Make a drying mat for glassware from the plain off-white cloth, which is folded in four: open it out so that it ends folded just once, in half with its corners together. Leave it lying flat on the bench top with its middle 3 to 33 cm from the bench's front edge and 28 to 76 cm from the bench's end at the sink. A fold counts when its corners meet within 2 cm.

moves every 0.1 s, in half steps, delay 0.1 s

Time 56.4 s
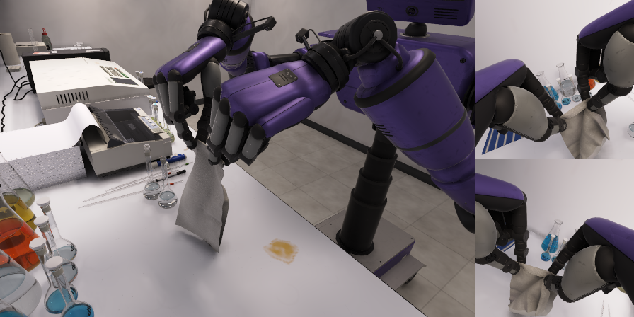C530 R477573397510593464426483435000t527572715i529597717m511579610r482575598l461573589e509565556 L492573379462591514580524555000t526433718i529408720m511421610r482425598l461426589e643591373

R482486486493504506500 L483486488
R491492492 L491494492
R496496498 L497496497
L500496500498498504500
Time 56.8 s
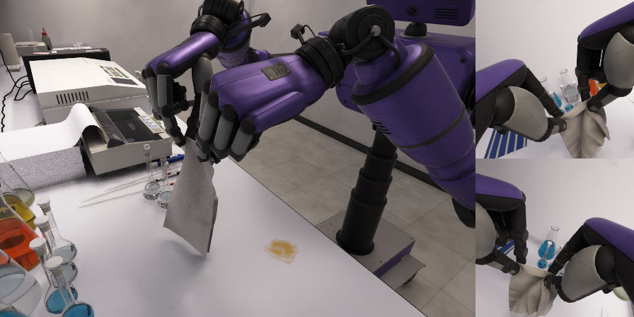C530 R472570393508592462426480436000t527572715i529597717m511579610r482575598l461573589e510562553 L488570375460591513579527555000t526433718i529408720m511421610r482425598l461426589e641588374

hold
hold
hold
hold
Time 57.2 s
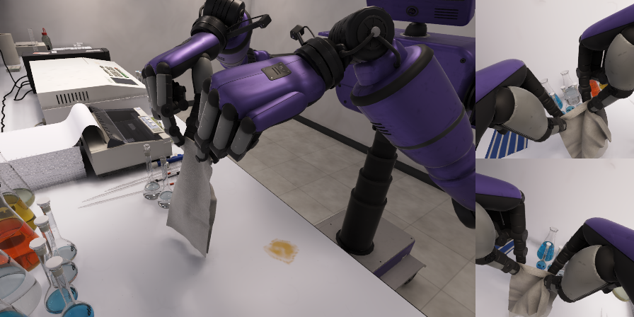C530 R472570393506592461426478437000t527572715i529597717m511579610r482575598l461573589e510563554 L488570375458590512578529555000t526433718i529408720m511421610r482425598l461426589e641589373

hold
hold
hold
hold
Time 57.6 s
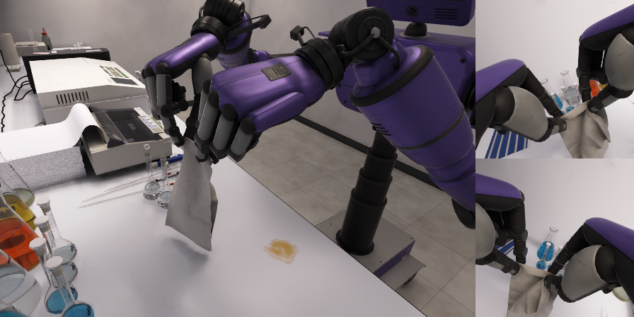C530 R472570393506592461426478437000t527572715i529597717m511579610r482575598l461573589e510563554 L488570375458590512578529555000t526433718i529408720m511421610r482425598l461426589e641589373

hold
hold
hold
hold
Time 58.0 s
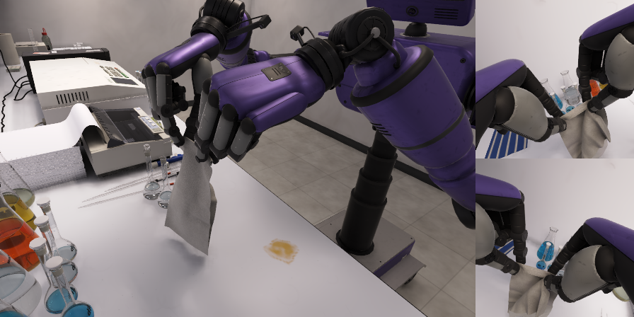C530 R472570393506592461426478437000t527572715i529597717m511579610r482575598l461573589e510563554 L488570375458590512578529555000t526433718i529408720m511421610r482425598l461426589e641589373

hold
hold
hold
hold
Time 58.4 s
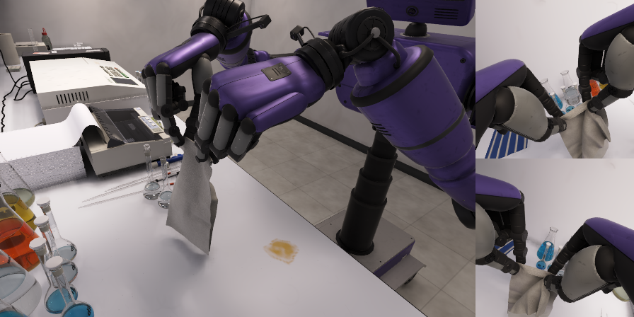C530 R472570393506592461426478437000t527572715i529597717m511579610r482575598l461573589e510563554 L488570375458590512578529555000t526433718i529408720m511421610r482425598l461426589e641589373

hold
hold
hold
hold
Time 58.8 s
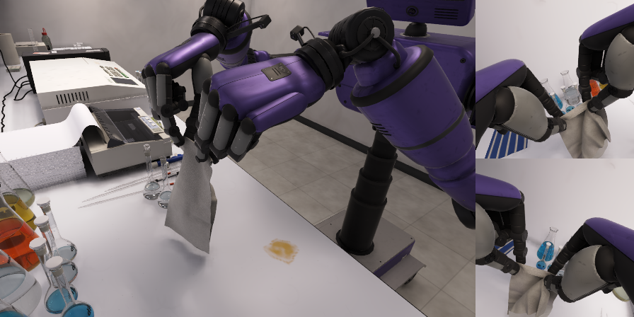C530 R472570393506592461426478437000t527572715i529597717m511579610r482575598l461573589e510563554 L488570375458590512578529555000t526433718i529408720m511421610r482425598l461426589e641589373

hold
hold
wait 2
R504490502 L503492503t504465486i507536485r500499500
R504484502 L503486503t503474491i505525490m500500503r500501503l501502503
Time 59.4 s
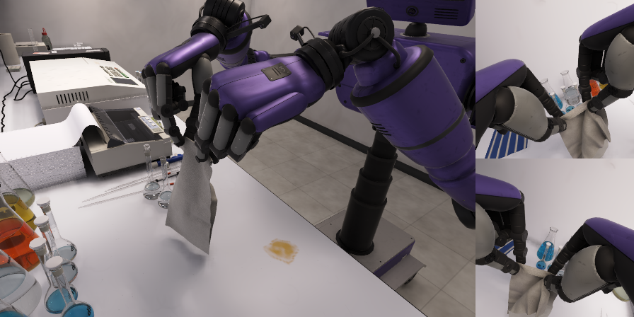C530 R472570393507592461426478437000t527572715i529597717m511579610r482575598l461573589e510563554 L488570375458590512578529555000t526433718i529408720m511421610r482425598l461426589e641589373

R504476502 L504476502t501494497i501502498m500502513r500503510l501501506
R503472503 L504470502t500498499i498491501m500501513r501506511l502504512
R504468502 L504466502t499509500i497487499m500500511r500503512
R504466502 L505464498t500505501i498494499m500501509r500501508l501502507
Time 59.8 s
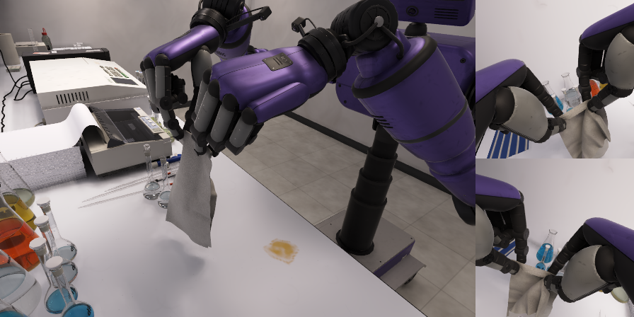C530 R472565393507592461426478437000t527572715i529597717m511579610r482575598l461573589e510561553 L488565375458590512578528555000t526431717i528403721m511423622r483430609l463430599e640587374

R504468502 L511464489t500512501i499491499r500499505
R507474503499498502500e510480482 L517468481499502502500t500503500i500498500m500500503l500501502
R519482502501490507500 L529482473496510498500t500510500i499490500m500500501r500500501
R532486503503480512500 L541496465493520495500t500515500i499484500
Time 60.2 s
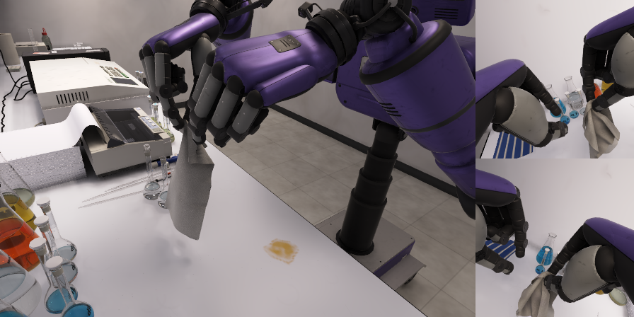C530 R472559393506592461427478435000t527572715i529597717m511579610r482575598l461573589e511556552 L490558372459590512579529554007t526442718i527395720m511423630r483430615l463431604e640582373

R542490503505474513500 L551502461492526492500t500523500i499477500
R544490504505472513500 L554504460492528492500t500519500i499481500
R543488505505470513500 L555504463492530492500
R543490505506470511500 L556508465492530492500
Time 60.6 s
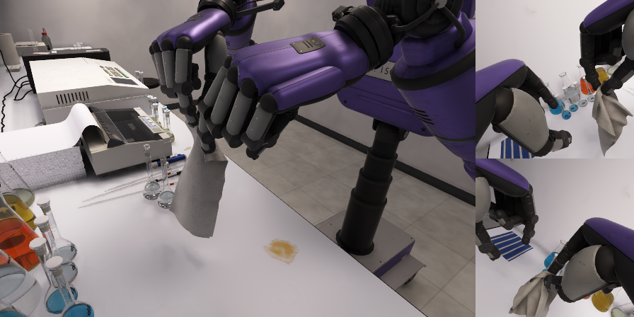C530 R481558394503594466444474421000t528572715i529597717m511579610r482575598l461573589e511555553 L501560363467593513590527535041t526465718i526371719m511424630r483430615l463432604e647580367

R543492505504470510500 L555510469492528492500i500499500
R546496504503470512500 L555512469490528493500
R545498506500472515500 L555514473487528495500
R545498506496472516500 L557516479486526498500
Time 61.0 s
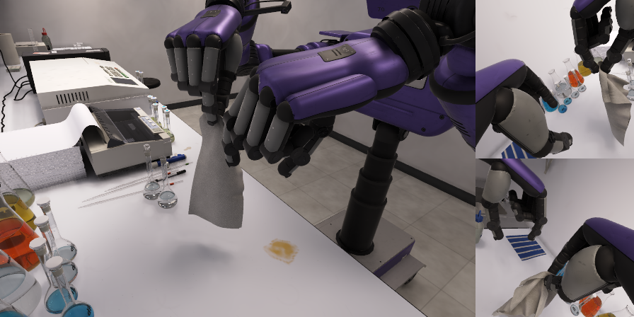C530 R490557395499595470467471410000t527572715i529597717m511579610r482575598l461573589e511555553 L513563356474596512596525511044t526467718i526369719m511424630r483430615l463432604e654580363

R545498506496470514500 L559520479487526501500e528512486
R544498508496470514500 L559524479487526501500
R545498506496472514500 L559530479487526501500
R545500506496472514500 L559534484485528500500
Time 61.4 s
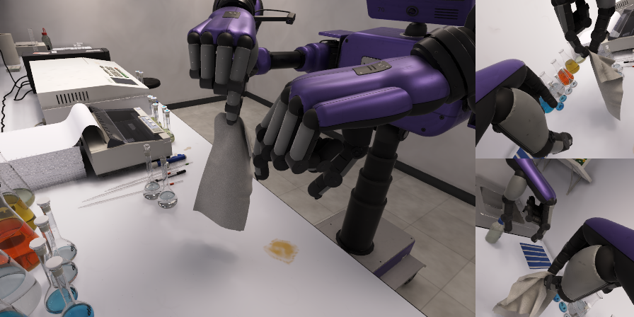C530 R499557396493594466491465407000t527572715i529597717m511579610r482575598l461573589e509560556 L526568351474596504596526488044t526467718i526369719m511424630r483430615l463432604e664583358

R545498506496472514500e503514493 L560536486486528498500
R545500506496472514500 L560538486487528499500
R545500506498472514500 L561544489487528499500
R543502505498470514500 L561546489486526496500
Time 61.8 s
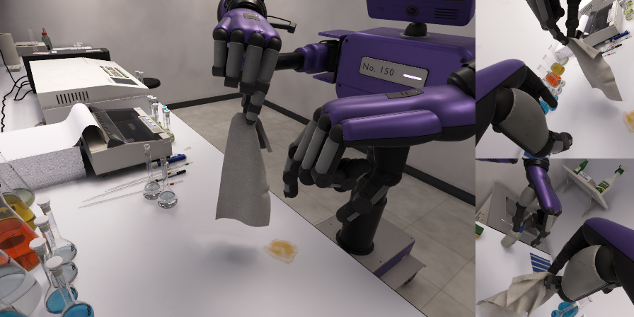C530 R508557396489591461516463408000t527572715i529597717m511579610r482575598l461573589e508563558 L539576347472596497590526465044t526467718i526369719m511424630r483430615l463432604e675590354

R542502505496472514500 L558546492486524496500
R539500506497476512500 L552542496488524497500
R533500505499480508500 L545538497491520496500
R527500503499484506500 L536530498495516496500
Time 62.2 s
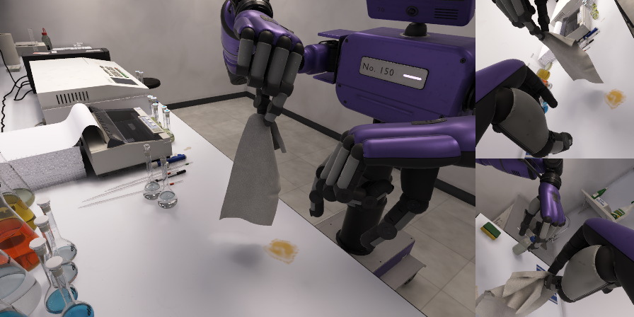C530 R517557397486589456538464415000t527572715i529597717m511579610r482575598l461573589e508565557 L550586345469595491582521446044t526467718i526369719m511424630r483430615l463432604e686596353

R518500503500488504500 L524524499497512497500
R512500503499492502500 L515516500497508497500
L510506502
hold
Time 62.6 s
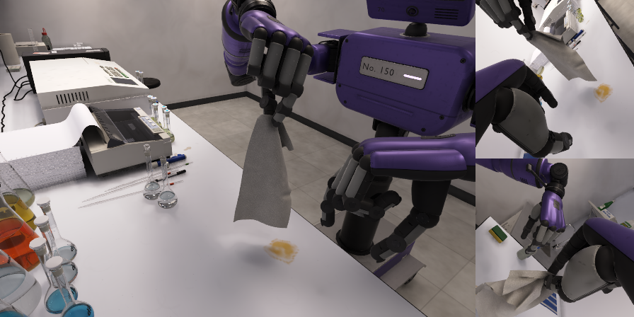C530 R520558397485588454546465418000t527572715i529597717m511579610r482575598l461573589e508566557 L555591345469595490577519439044t526467718i526369719m511424630r483430615l463432604e691599352

hold
hold
hold
hold
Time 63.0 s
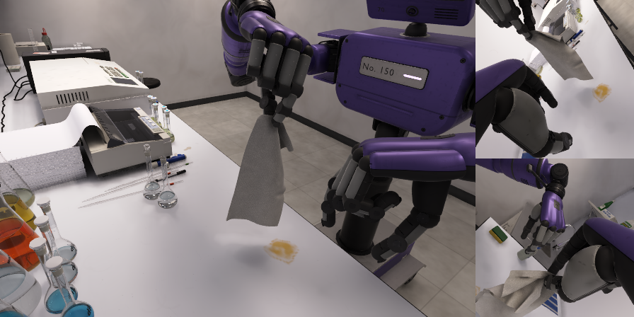C530 R520558397486588455546465418000t527572715i529597717m511579610r482575598l461573589e509567557 L555591345470595490577518439044t526467718i526369719m511424630r483430615l463432604e690599352

hold
hold
hold
hold
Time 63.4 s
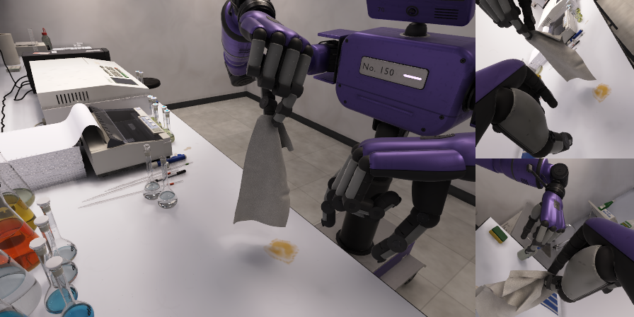C530 R520558397486588455546465418000t527572715i529597717m511579610r482575598l461573589e509567557 L555591345470595490578518439044t526467718i526369719m511424630r483430615l463432604e690599352

hold
hold
hold
hold
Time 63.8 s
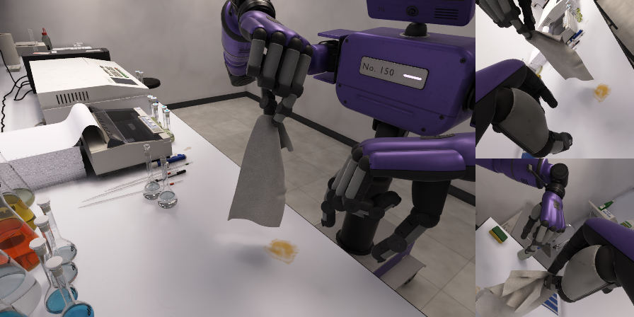C530 R520558397486588455546465418000t527572715i529597717m511579610r482575598l461573589e509567557 L555591345470595490578518439044t526467718i526369719m511424630r483430615l463432604e690599352

hold
hold
hold
hold
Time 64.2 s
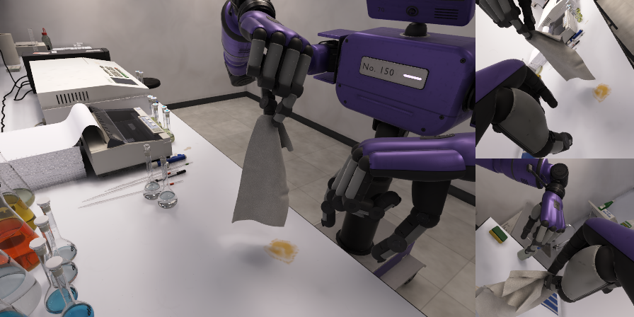C530 R520558397486588455546465418000t527572715i529597717m511579610r482575598l461573589e509567557 L555591345470595490578518439044t526467718i526369719m511424630r483430615l463432604e690599352

hold
hold
hold
hold
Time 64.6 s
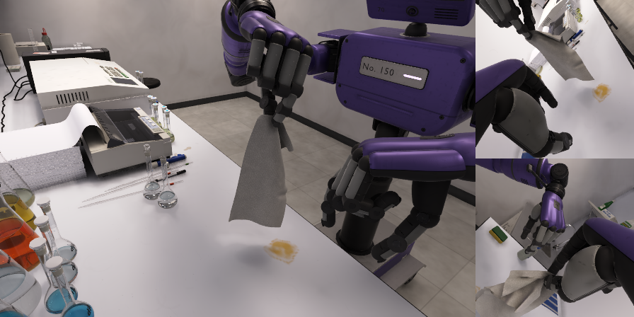C530 R520558397486588455546465418000t527572715i529597717m511579610r482575598l461573589e509567557 L555591345470595490578518439044t526467718i526369719m511424630r483430615l463432604e690599352

hold
hold
hold
hold
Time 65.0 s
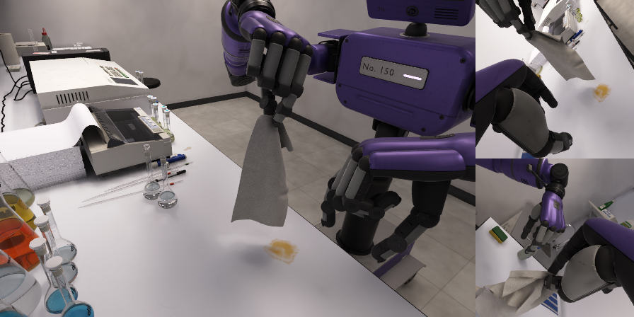C530 R520558397486588455546465418000t527572715i529597717m511579610r482575598l461573589e509567557 L555591345470595490578518439044t526467718i526369719m511424630r483430615l463432604e690599352

hold
hold
hold
hold
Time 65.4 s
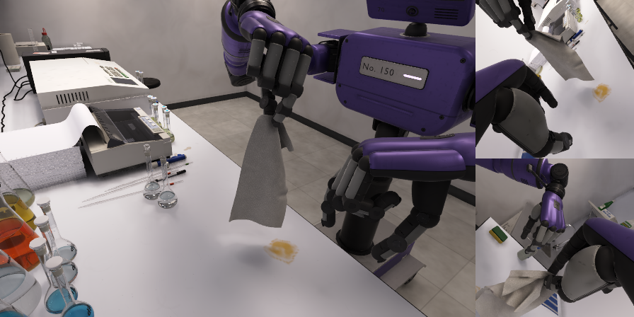C530 R520558397486588455546465418000t527572715i529597717m511579610r482575598l461573589e509567557 L555591345470595490578518439044t526467718i526369719m511424630r483430615l463432604e690599352

hold
hold
hold
hold
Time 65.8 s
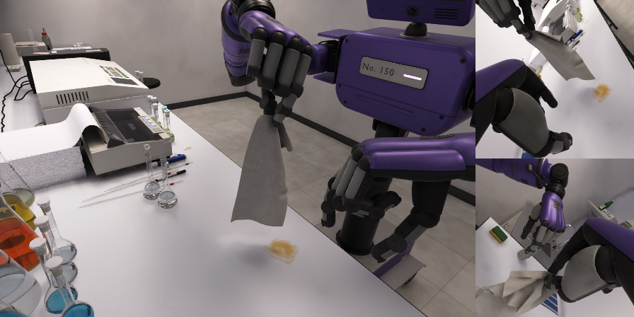C530 R520558397486588455546465418000t527572715i529597717m511579610r482575598l461573589e509567557 L555591345470595490578518439044t526467718i526369719m511424630r483430615l463432604e690599352

hold
hold
hold
R496504514 L496500505500502500500
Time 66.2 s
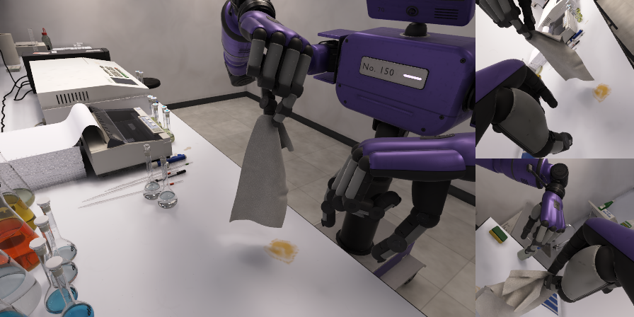C530 R520558397486588455546465418000t527572715i529597717m511579610r482575598l461573589e509567557 L555591345470595490578518439044t526467718i526369719m511424630r483430615l463432604e690599352

R488512528 L490504509497504501500
R476522540 L481508514495508502500
R470528550503498499500 L477510518495510502500
R469534552503498499500 L477512518497508503500
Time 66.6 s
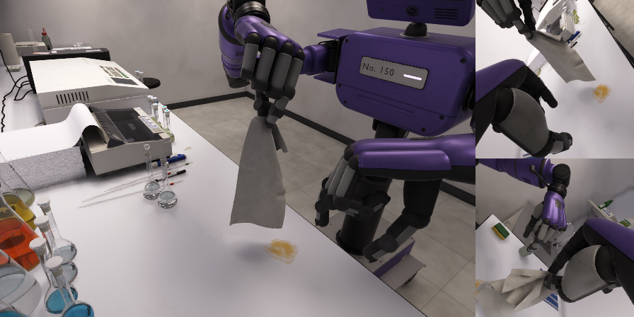C530 R516562403485588454546465418000t527572715i529597717m511579610r482575598l461573589e506570561 L552592346469595490574517435044t526467718i526369719m511424630r483430615l463432604e688599353

R469534552503500499500e487528536 L478512517497508503500
R467534551506500501500 L479512519497508503500
R467532551508500501500 L478510521
R467536551508498501500 L481512520497502501500
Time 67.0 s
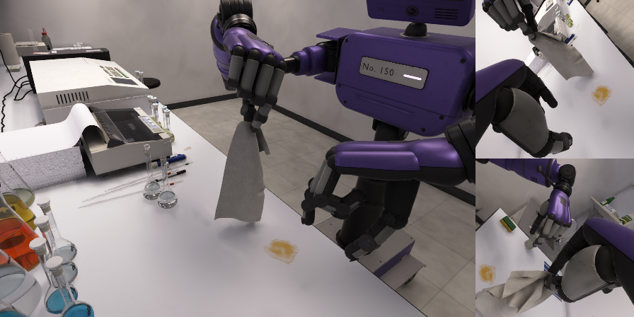C530 R509569414485588456546467418000t527572715i529597717m511579610r482575598l461573589e502576573 L546596350467594490570517431044t526467718i526369719m511424630r483430615l463432604e683600354

R468536549510498502500 L481514520497504501500
R466536549510500502500 L478514521499504502500
R470538546510500502500 L478514521499504502500
R470542544509500504500 L481514520499504502500
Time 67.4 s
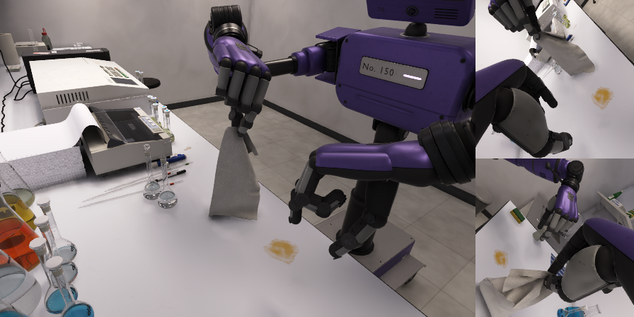C530 R501578425483590460547471416000t527572715i529597717m511579610r482575598l461573589e500581582 L541599354467594489568516429044t526467718i526369719m511424630r483430615l463432604e679601356

R472544540509500504500 L481514520499504502500
R472546540509500504500 L481514520499504502500
R475550539510500502500e499510513 L481514520497504501500
R475552537510500502500 L482516523
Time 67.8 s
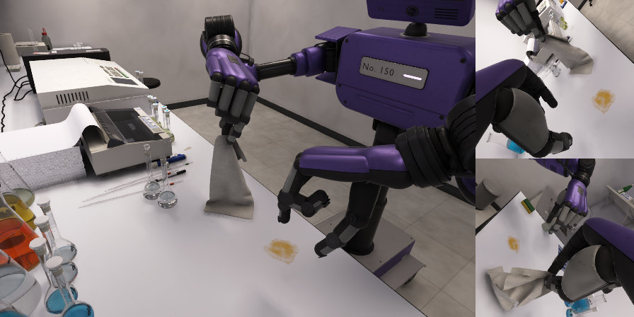C530 R494589434480591464548477415000t527572715i529597717m511579610r482575598l461573589e499585589 L536603358467594490566515426044t526467718i526369719m511424630r483430615l463432604e676603358

R477550534509500504500 L482514523499504502500
R479554534511500505500 L482514523499504502500
R479556530511500505500 L482516521499504502500
R479556530509500504500 L482518521500504500500
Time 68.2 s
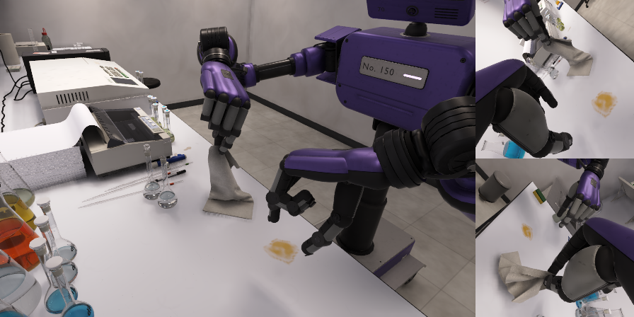C530 R488601442477593470548484414000t527572715i529597717m511579610r482575598l461573589e498588596 L531607363466594490563515424044t526467718i526369719m511424630r483430615l463432604e672604360

R479556528509500504500 L482518523500504500500
R480558526511500505500 L484516523497504501500
R484558523511500505500 L486516522497504501500
R487556521511500505500 L486514522499504502500
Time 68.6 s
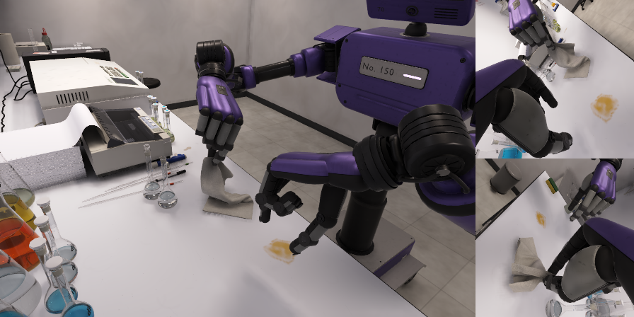C530 R483615448474594477549492413000t527572715i529597717m511579610r482575598l461573589e498592601 L527611367466594490561513422044t526467718i526369719m511424630r483430615l463432604e669606362

R488552519508500506500e503510493 L486514522
R490544513507500505500 L490512519499502502500
R493534510506500502500 L494508515499502502500
R498522506504500502500 L498504510499502502500
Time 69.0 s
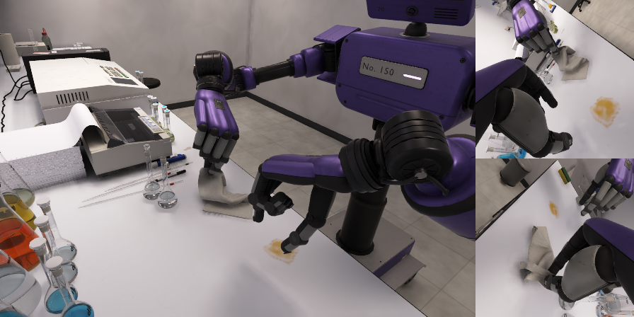C530 R480626452471594482549498413000t527572715i529597717m511579610r482575598l461573589e498594603 L524615372466593490559513421044t526467718i526369719m511424630r483430615l463432604e666608364

R498514504 L499502506
R501506503 L500500504
L501498503
hold
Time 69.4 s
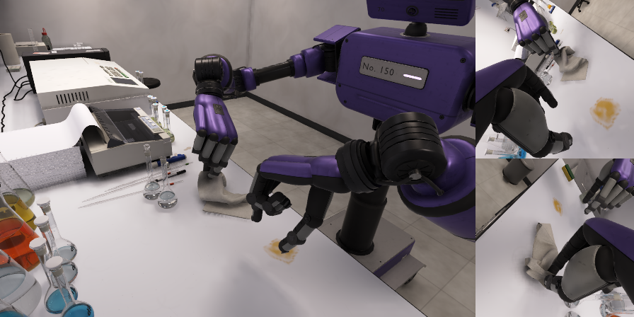C530 R479630452471594483549500413000t527572715i529597717m511579610r482575598l461573589e499596603 L523616373465593490559513420044t526467718i526369719m511424630r483430615l463432604e666609365

hold
R503488503498502499500 L496500516502496496500
R502478505493504497500 L487502529501490492500
R503470508489506495500 L479504543503484488500
R502468510487508495500 L475502553504482486500
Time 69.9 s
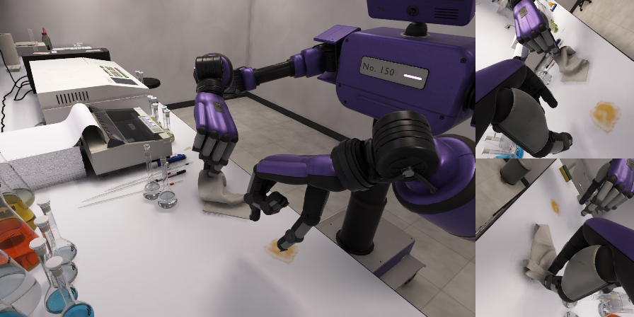C530 R480627452471594481548497412000t527572715i529597717m511579610r482575598l461573589e499596605 L522617375469594490562512422044t526467718i526369719m511424630r483430615l463432604e664608366

R505466509485506494500 L476506555504480486500
R505468509486506492500 L475506554504480486500
R504470510488506493500 L475506554504482486500
R504472510488506493500 L475506554504482486500
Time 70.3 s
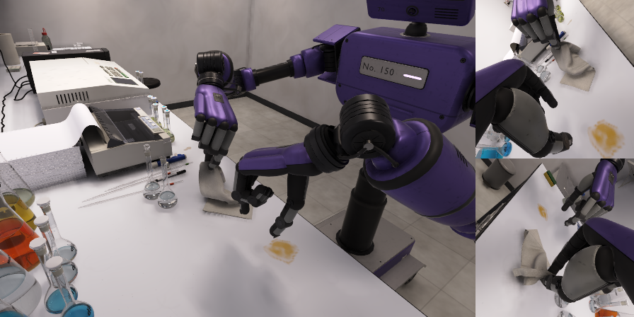C530 R480620454475593473543486411000t527572715i529597717m511579610r482575598l461573589e499598611 L517619386482598490574507433044t526467718i526369719m511424630r483430615l463432604e655606370

R505472513485506494500 L475506554503480488500
R504472515483508493500 L475506553503480488500e453484530
R503472519483506493500 L477506553503482488500
R502476520485506494500 L477506553503482488500
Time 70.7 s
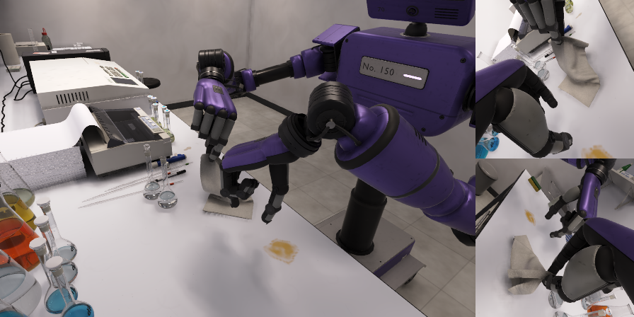C530 R481614456478591464536474411000t527572715i529597717m511579610r482575598l461573589e500602619 L511621398496600492584499445044t526467718i526369719m511424630r483430615l463432604e645602375

R503480519487506495500 L478506547505484489500
R504482517487506495500e507516518 L482506542504486491500
R501486513491504496500 L487502531502488494500
R502490510494502498500 L493502521501492498500
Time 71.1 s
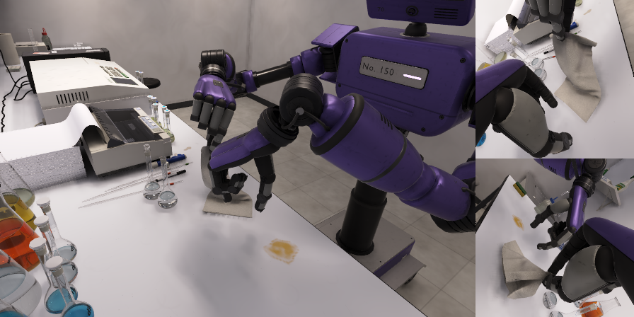C530 R481609459479587455531463412000t527572715i529597717m511579610r482575598l461573589e502605628 L507623408508600495590491456044t526467718i526369719m511424630r483430615l463432604e636599382

R502496505 L498500510
hold
hold
hold
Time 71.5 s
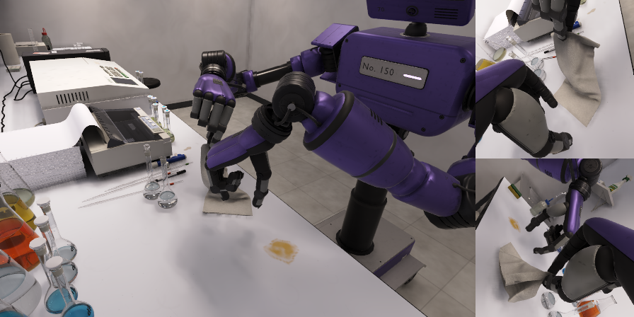C530 R481609460480586453529460413000t527572715i529597717m511579610r482575598l461573589e503606630 L505624411510599496591489460044t526467718i526369719m511424630r483430615l463432604e634598383

hold
hold
hold
hold
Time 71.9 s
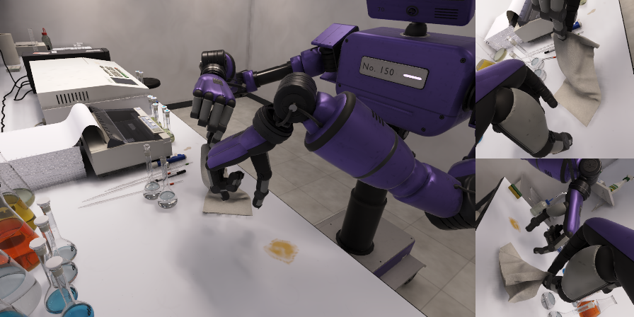C530 R481608460480586454529460413000t527572715i529597717m511579610r482575598l461573589e502606630 L506624411509599496591490460044t526467718i526369719m511424630r483430615l463432604e635599383

hold
hold
hold
hold
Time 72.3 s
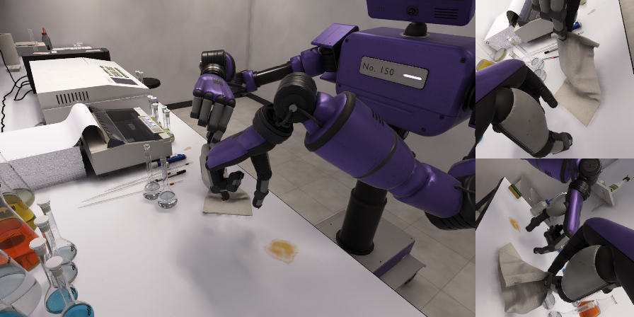C530 R481608460480586454530460413000t527572715i529597717m511579610r482575598l461573589e502606630 L506624411509599496591490460044t526467718i526369719m511424630r483430615l463432604e635599383

hold
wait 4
L494508508500502500500
L485520515500504500500
L479530519500504500500
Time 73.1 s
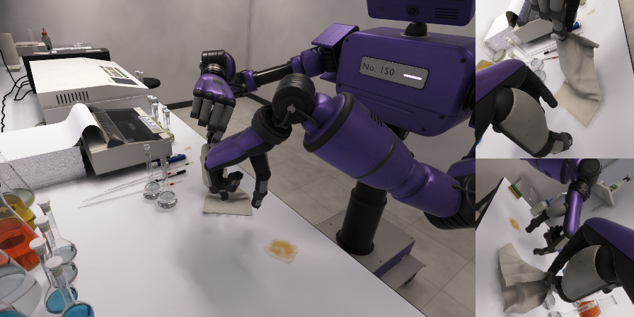C530 R481608460480586454530460413000t527572715i529597717m511579610r482575598l461573589e502606630 L504625412509600496590490459044t526467718i526369719m511424630r483430615l463432604e634599383

L479530519499504502500
L481528520499506502500
R504496502 L481526520499506502500
L484522517
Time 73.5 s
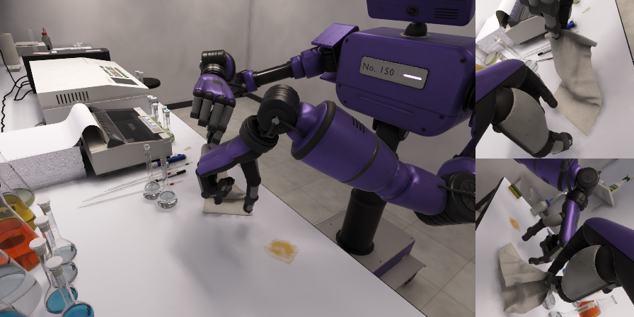C530 R481608460480586454530460413000t527572715i529597717m511579610r482575598l461573589e502606630 L499632415510599496588489455044t526467718i526369719m511424630r483430615l463432604e630600388

L490516513499502502500
L498504506
hold
L502496501
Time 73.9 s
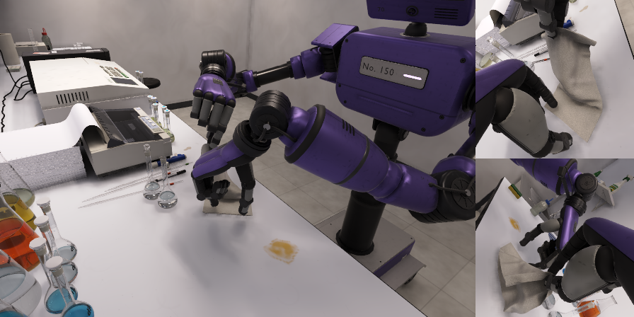C530 R481608460480586454530460413000t527572715i529597717m511579610r482575598l461573589e502606630 L497635417510599495588489453044t526467718i526369719m511424630r483430615l463432604e628601391

hold
hold
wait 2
L502496501
hold
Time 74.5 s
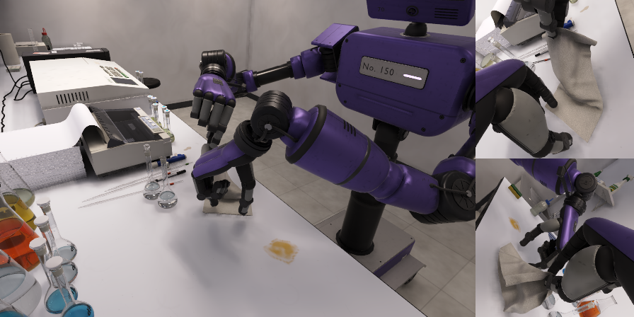C530 R481608460480586454530460413000t527572715i529597717m511579610r482575598l461573589e502606630 L497635417509599495588490453044t526467718i526369719m511424630r483430615l463432604e629601390

hold
L501496503
hold
L501498503
L504502502
L504506502
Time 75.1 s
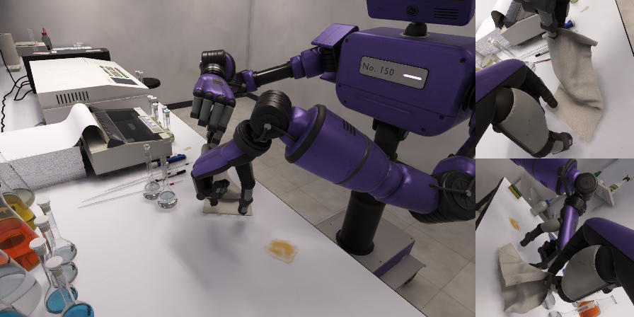C530 R481608460480586454530460413000t527572715i529597717m511579610r482575598l461573589e502606630 L496635417509599495588490453044t526467718i526369719m511424630r483430615l463432604e628601390

L502506501499500502500
L502506501
L504506502
L504506502
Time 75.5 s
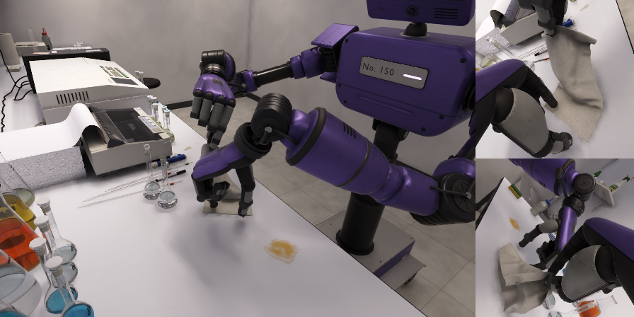C530 R481608460480586454530460413000t527572715i529597717m511579610r482575598l461573589e502606630 L496637417509600495588490453044t526467718i526369719m511424630r483430615l463432604e629602390

L502506501
L502506501
L504506502
L504508502500500500500
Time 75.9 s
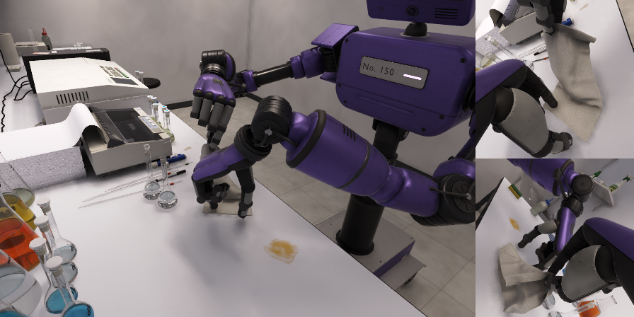C530 R481608460480586454530460413000t527572715i529597717m511579610r482575598l461573589e502606630 L496638417508600495588491453044t526467718i526370719m511424630r483430615l463432604e630603390

L504498502i500499500
hold
Li500498500
Li500499500
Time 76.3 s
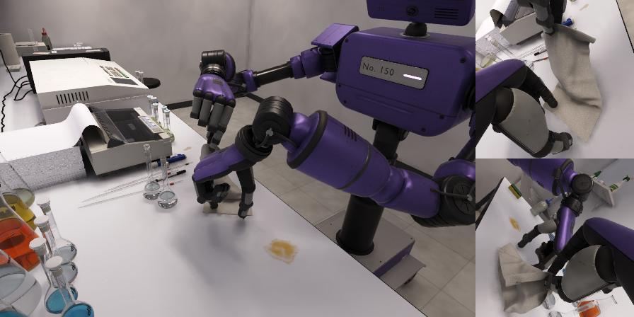C530 R481608460480586454529460413000t527572715i529597717m511579610r482575598l461573589e502606630 L497638417508600495588491453044t526467718i526370719m511424630r483430615l463432604e630604390

hold
hold
R504498502 L507500494497506501500
R504500500498500499500 L510500487495512502500
L512500481494516504500i500500501
